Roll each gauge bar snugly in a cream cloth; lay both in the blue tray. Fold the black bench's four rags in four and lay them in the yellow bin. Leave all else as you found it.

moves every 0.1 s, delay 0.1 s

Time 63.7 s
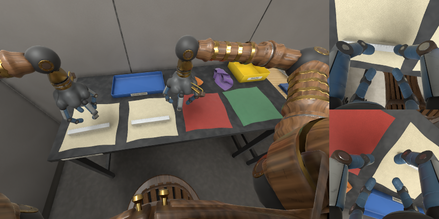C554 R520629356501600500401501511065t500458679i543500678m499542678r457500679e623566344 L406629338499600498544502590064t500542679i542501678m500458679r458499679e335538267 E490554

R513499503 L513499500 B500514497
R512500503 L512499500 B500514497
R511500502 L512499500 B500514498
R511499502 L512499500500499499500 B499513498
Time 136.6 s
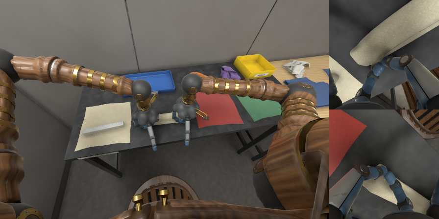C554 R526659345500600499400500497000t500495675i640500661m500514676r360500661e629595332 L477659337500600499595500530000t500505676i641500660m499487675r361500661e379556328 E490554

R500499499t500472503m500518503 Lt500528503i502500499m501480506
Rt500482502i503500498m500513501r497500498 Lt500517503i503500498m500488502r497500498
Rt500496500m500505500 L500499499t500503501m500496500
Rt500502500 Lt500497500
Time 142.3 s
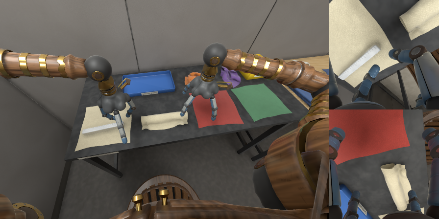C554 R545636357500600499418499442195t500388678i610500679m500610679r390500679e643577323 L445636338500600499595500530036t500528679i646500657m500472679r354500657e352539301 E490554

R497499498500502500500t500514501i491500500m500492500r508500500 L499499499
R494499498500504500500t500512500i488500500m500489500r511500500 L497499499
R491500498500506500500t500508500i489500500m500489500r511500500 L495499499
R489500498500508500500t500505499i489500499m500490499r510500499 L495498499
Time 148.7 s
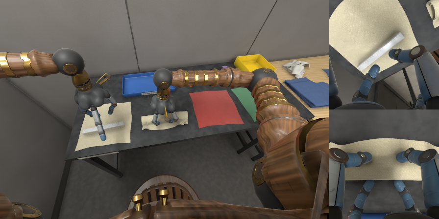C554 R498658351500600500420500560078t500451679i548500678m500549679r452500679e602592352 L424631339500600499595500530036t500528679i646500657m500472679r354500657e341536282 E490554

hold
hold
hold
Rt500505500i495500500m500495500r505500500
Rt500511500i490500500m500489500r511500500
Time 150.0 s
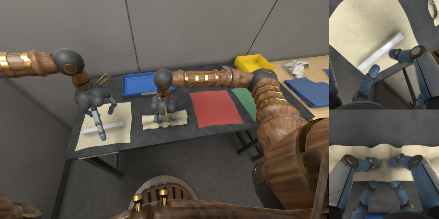C554 R498658351500600500420500560043t500469681i530497680m497531680r469504681e602593352 L424631340500600499595500530036t500528679i646500657m500472679r354500657e341537283 E490554

Rt500523488i472503485m504469483r532495483
Rt500521489i476506487
Ri480508489m508473485r527489485
hold
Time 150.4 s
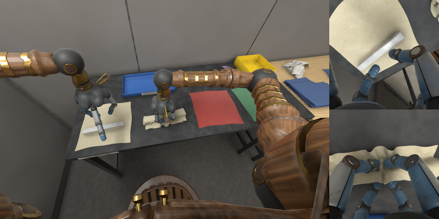C554 R498658351500600500420500560033t500474678i521490675m492526678r474512678e602593352 L424631339500600499595500530036t500528679i646500657m500472679r354500657e341537282 E490554

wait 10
R500497500
R500493500e500494502
R501489499e500492502
R501486499e500493502
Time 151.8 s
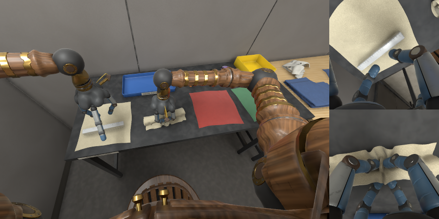C554 R498658351500600500420500560032t500474678i521489675m492526678r475513678e602592352 L424631339500600499595500530036t500528679i646500657m500472679r354500657e341536282 E490554

R501485499e499493502
R501483499e500493502
R500482499e499491503
R500483499
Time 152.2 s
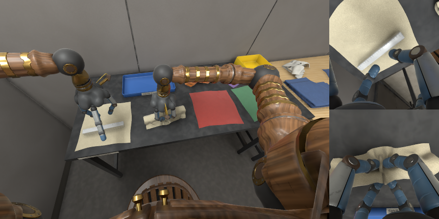C554 R498652351500600500420500560032t500474678i520489675m492526678r476513677e602589353 L424631339500600499595500530036t500528679i646500657m500472679r354500657e341536282 E490554

R500483500
R500484502
R499486504
R497487507
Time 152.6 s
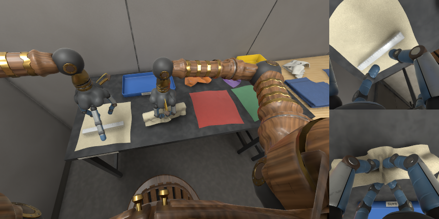C554 R498645351500600500420500560032t500474678i521489675m492526678r476513677e602585354 L424631339500600499595500530036t500528679i646500657m500472679r354500657e341536282 E490554

R497489507
R498491506
R498493503
R499494502
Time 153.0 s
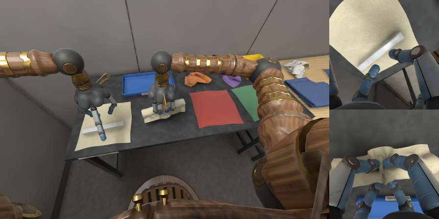C554 R497641355500600500420500560032t500474678i521489675m492526678r476513677e600582355 L424631339500600499595500530036t500528679i646500657m500472679r354500657e341536282 E490554

hold
hold
hold
hold
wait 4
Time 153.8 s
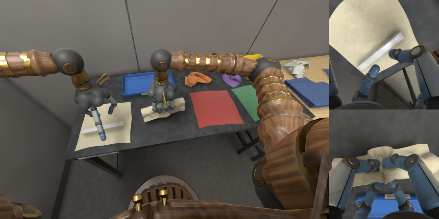C554 R496640355500600500420500560032t500474678i520489675m492526678r476513677e600582355 L424631339500600499595500530036t500528679i646500657m500472679r354500657e341536282 E490554

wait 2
R500498500
R499497504501501501500
R497496509502502501500
R494496514504503501500
R491496518506503502500e494494503
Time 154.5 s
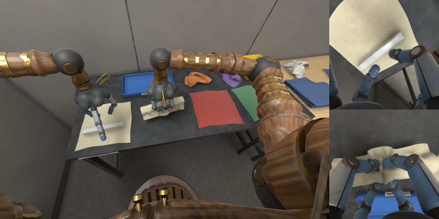C554 R495639360499600503421498562032t500474678i521489675m492526678r476513677e598581356 L424631339500600499595500530036t500528679i646500657m500472679r354500657e341536282 E490554

R490495521506504502500e494494503
R490494523507504502500e491493504
R490494524507504502500
R490494524507504502500
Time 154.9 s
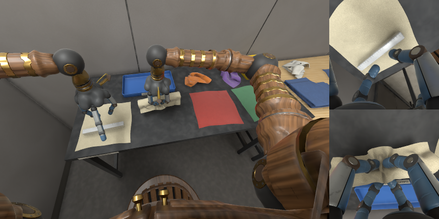C554 R490638369498599511425491565032t500474678i521489675m493526678r476513677e596579357 L424631339500600499595500530036t500528679i646500657m500472679r354500657e341536282 E490554

R490495524507504502500
R490495523507504502500
R491495523508504502500e492496503
R491496524508503502500e492495503
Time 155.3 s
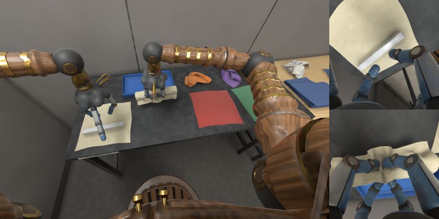C554 R486637381496598521429483569032t500474678i521488675m493526678r476514677e592578358 L424631339500600499595500530036t500528679i646500657m500472679r354500657e341536282 E490554

R491497524508502502500e494499502
R491498524509501502500e494499502
R492498524509500502500e494498502
R492498524509500502500e494499502
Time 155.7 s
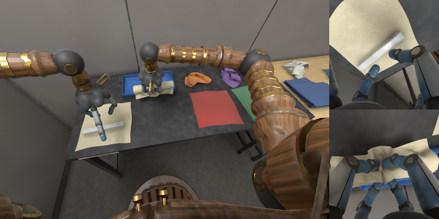C554 R481637392495594533432473568032t500474678i521488675m493526678r476514677e589576360 L424632339500600499595500530036t500528679i646500657m500472679r354500657e341536282 E490554

R493498524509500502500e496502501
R492499524509500502500e496503501
R492499524509500502500e495502501
R492499524509500502500e495502501
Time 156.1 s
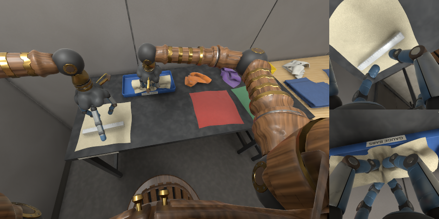C554 R477637406493589545432462563032t500474678i521488675m493526678r477514677e585577361 L424632339500600499595500530036t500528679i646500657m500472679r354500657e341537282 E490554

R493499524509500502500e495502501
R492500524509500502500e492502502
R492501524509500502500e492503502
R493503523509500502500
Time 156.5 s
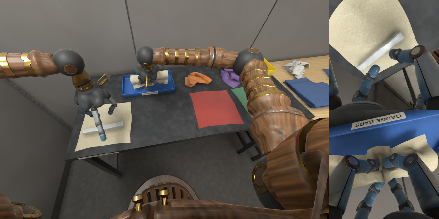C554 R473637416491583555433454559032t500474678i521487675m494526678r477514677e583576361 L424631339500600499595500530036t500528679i646500657m500472679r354500657e341536282 E490554

R495509520507500502500
R497516516504500502500
R498517512503499501500
R499514508
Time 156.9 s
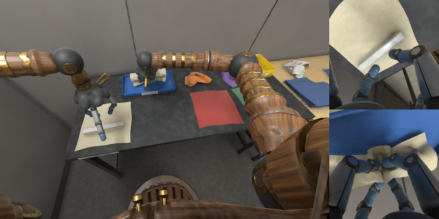C554 R471644426490578562434448554032t500474678i521487675m494526678r477514677e580581361 L424631339500600499595500530036t500528679i646500657m500472679r354500657e341536282 E490554

R500510505502500501500e498507499
R501506502e497503500
R501502500
hold
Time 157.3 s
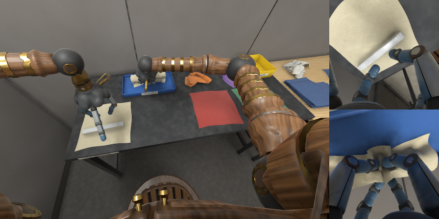C554 R470648428490577563434447554032t500474678i521487675m494526678r477514677e579583361 L424631339500600499595500530036t500528679i646500657m500472679r354500657e341536282 E490554

hold
hold
hold
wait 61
R501497499502500501500
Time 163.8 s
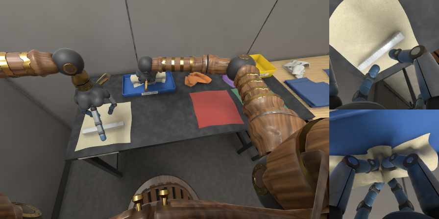C554 R470648428489577563434447554032t500474678i520487675m494526678r477514677e579583361 L424631339500600499595500530036t500528679i646500657m500472679r354500657e341536282 E490554

R501496500504500501500
R502496500506500501500
R501496500507500501500
R500496500508500502500
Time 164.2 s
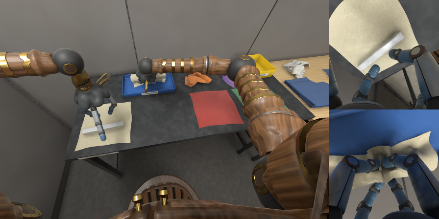C554 R471647429489574567434444551032t500474678i520487675m494526678r477514677e580584361 L424631339500600499595500530036t500528679i646500657m500472679r354500657e341536282 E490554

R501496501508500502500
R501497500509500502500
R501499499509500502500
R501502497509500501500e499506499
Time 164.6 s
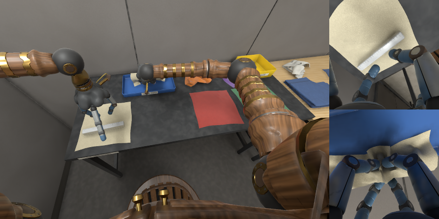C554 R470646430487565575436437544032t500474678i520487675m494525678r477514677e582587360 L424631339500600499595500530036t500528679i646500657m500472679r354500657e341536282 E490554

R502503496508500501500
R501502495505500501500
R502502494
R502501493499500501500
